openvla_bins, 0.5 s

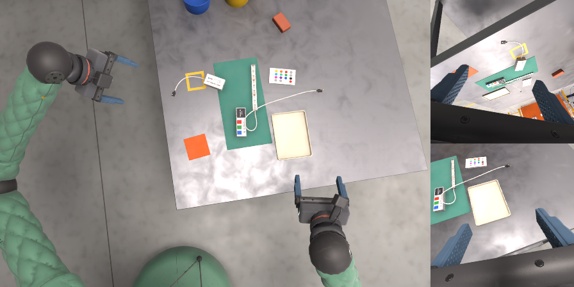R 269 99 864, 11 -66 75, 99 2 -13, 95. L -240 -162 879, 55 5 84, 42 -88 -22, 95. Camera 1036, 0 -14 -99

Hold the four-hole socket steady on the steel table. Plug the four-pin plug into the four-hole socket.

140 70 147 116 128 197 202 150 127 150 125 105 197 202
